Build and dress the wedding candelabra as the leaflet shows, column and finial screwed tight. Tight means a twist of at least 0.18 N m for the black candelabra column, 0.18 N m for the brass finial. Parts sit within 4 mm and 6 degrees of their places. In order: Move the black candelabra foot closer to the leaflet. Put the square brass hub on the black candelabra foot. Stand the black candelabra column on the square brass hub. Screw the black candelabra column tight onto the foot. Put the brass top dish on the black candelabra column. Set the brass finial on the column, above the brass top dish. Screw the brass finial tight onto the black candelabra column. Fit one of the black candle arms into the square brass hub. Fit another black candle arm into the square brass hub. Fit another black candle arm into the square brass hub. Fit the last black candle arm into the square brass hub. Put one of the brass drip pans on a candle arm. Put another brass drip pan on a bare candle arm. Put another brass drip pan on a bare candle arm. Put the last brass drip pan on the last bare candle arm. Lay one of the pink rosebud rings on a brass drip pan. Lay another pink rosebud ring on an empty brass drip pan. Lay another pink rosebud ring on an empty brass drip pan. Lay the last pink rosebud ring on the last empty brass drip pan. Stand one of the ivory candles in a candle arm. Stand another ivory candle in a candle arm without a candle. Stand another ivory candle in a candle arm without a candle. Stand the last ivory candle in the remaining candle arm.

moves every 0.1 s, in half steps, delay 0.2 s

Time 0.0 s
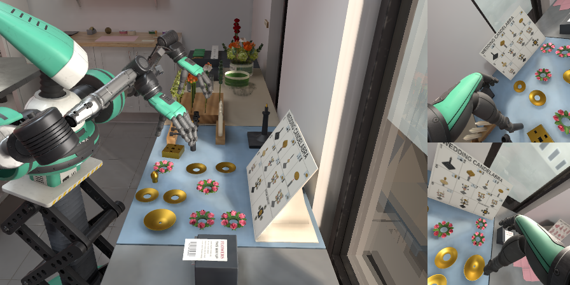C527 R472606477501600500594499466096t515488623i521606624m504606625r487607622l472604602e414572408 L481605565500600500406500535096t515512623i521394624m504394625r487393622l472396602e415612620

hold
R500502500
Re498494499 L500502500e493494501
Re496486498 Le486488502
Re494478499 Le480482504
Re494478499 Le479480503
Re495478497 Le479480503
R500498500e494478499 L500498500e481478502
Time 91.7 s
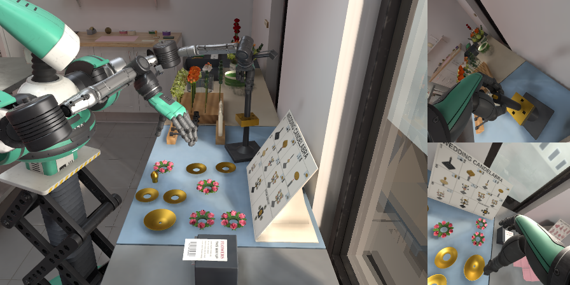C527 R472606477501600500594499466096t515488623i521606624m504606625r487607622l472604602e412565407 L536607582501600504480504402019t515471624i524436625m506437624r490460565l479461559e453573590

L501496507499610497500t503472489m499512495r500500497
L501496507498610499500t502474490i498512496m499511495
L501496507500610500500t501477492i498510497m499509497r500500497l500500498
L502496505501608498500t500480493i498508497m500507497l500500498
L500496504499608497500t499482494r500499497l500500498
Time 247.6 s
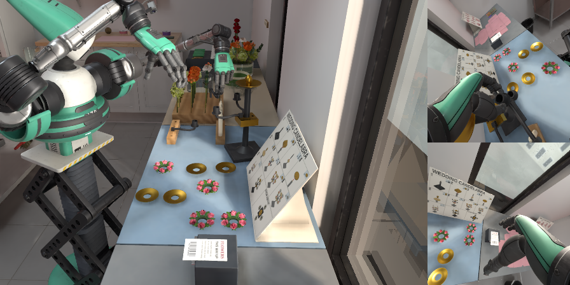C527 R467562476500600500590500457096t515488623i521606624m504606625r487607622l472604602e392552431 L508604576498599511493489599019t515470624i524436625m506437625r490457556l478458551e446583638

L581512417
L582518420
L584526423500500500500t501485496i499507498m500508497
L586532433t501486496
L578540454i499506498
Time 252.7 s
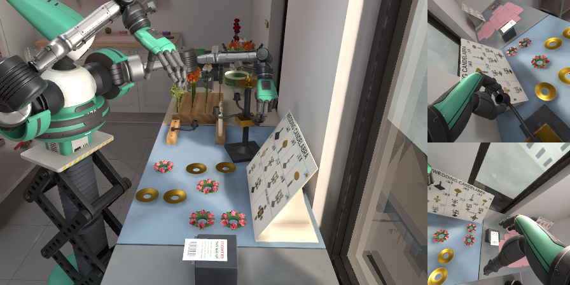C527 R467562476500600500590500457096t515488623i521606624m504606625r487607622l472604602e391552431 L545622551497599513494487599020t515471624i524435625m506437625r490457556l479458551e471581597

L499504502t501489497i499506499m500508498
Lt501486496i498508498m500510497r499500499
Lt501485495l500500499
Lt501489497i499506499m500507498r500500499
Lt500496499i500502500m500502499r501500500l501500500
Lt500501500i500499500m500499500r501500501l500500501
Lt500502500i500498500m500499500r500500501
Lt500502500i500498500m500498500
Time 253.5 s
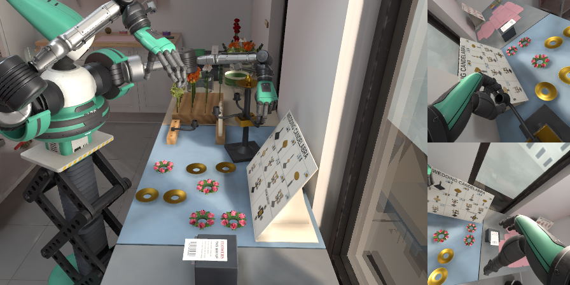C527 R467562476500600500590500457096t515488623i521606624m504606625r487607622l472604602e391552431 L545624551497599512494488599020t515470624i524435626m506436625r490457556l478458551e471582598

Lt500503500i500498500m500498500
Lt500506500i500495500m500494500r500501501l501501501
Lt500507500i500492499m500492499r500502504l500500501
Li500495499r500500504l501502503
Li500498500m500498500r500500504l500501502
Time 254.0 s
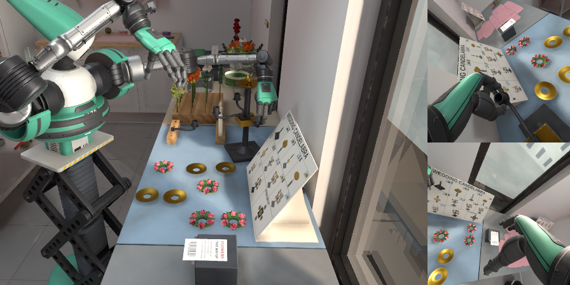C527 R467562476500600500590500457096t515488623i521606624m504606625r487607622l472604602e391552431 L545624551497599513494487599030t514475624i524430626m506430626r490458558l478459552e471582598

Lt501501500r500500503l501503504
hold
Lr499500502l501501503
Lr499500502
Lr500500502
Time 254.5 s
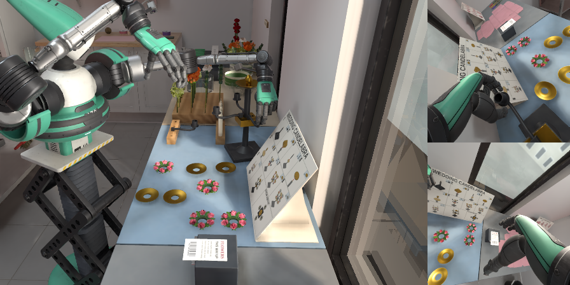C527 R467562476500600500590500457096t515488623i521606624m504606625r487607622l472604602e391552431 L545624551497599513494487599038t515479624i524426626m506427625r490458564l479462558e471582598

L500496500l500500501
L500484500r500501501
L496468500l500499501
L475454497500494500500r500501501
L452446494500486500500
L422448504500478500500
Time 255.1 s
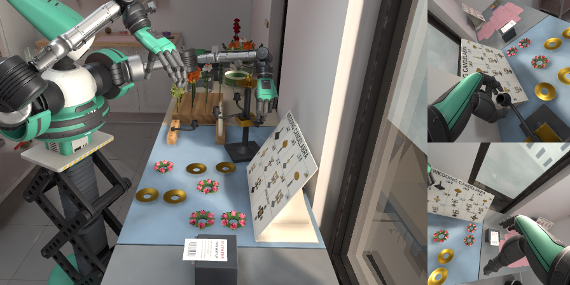C527 R467562476500600500590500457096t515488623i521606624m504606625r487607622l472604602e391552431 L544620551497599513494487599038t515479624i524426626m506427625r490459566l479461559e471580597

L404454520500472500500
L396466540500470500500e436502613
L399478555500470500500e428510605
L408492571499470502500e421520597
L415500578499470502500
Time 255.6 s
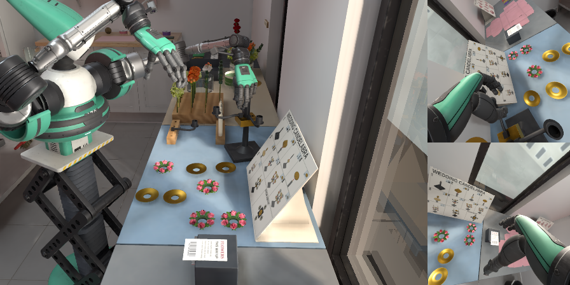C527 R467562476500600500590500457096t515488623i521606624m504606625r487607622l472604602e391552431 L522609555495599512473488595038t515479624i524426626m506427625r490460566l479461559e461579621

L422510586499470502500
L426518593502470501500
L433524596502470501500
L437530596501470503500
L444538597501470503500e396552536
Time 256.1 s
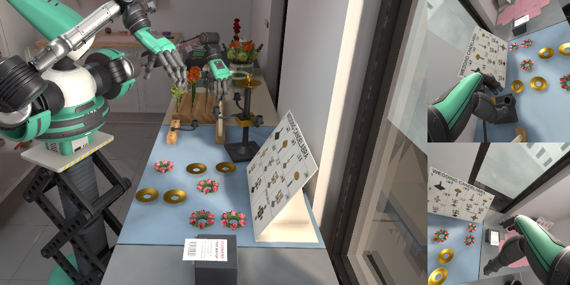C527 R467562476500600500590500457096t515488623i521606624m504606625r487607622l472604602e392552431 L501611576493599509448488585038t515479624i524426626m506427625r490460566l479461559e438587644

L446544596502472501500e393550528
L450550593500472500500e392546516
L452558593502470501500
L458564586502470501500
L462574582502470501500
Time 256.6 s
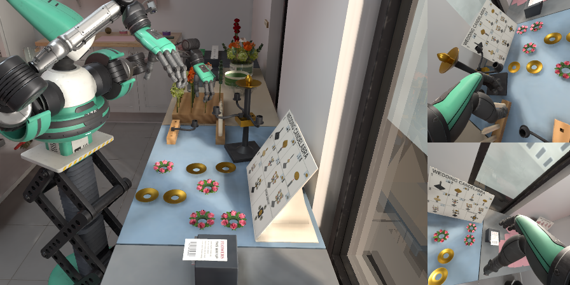C527 R467562476500600500590500457096t515488623i521606624m504606625r487607622l472604602e391552431 L486623603491599507426489566038t515479624i524426626m506427625r490460566l479461559e404601653

L470584570500472500500e409524486
L475592559500472500500e427524482
L485590539500474500500e445518484
L491578522500478500500
L496546507
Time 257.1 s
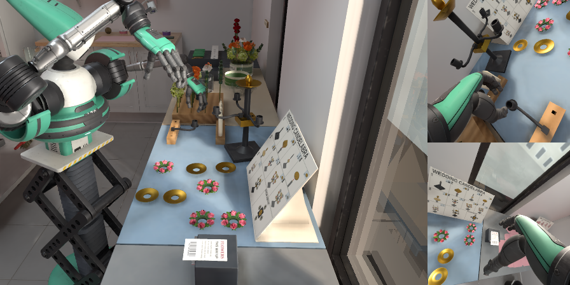C527 R466562476500600500590500457096t515488623i521606624m504606625r487607622l472604602e391552431 L478643619489599504412488547038t515479624i524426626m506427625r490460566l479461559e385606650

L499516502
hold
hold
L500500500
hold
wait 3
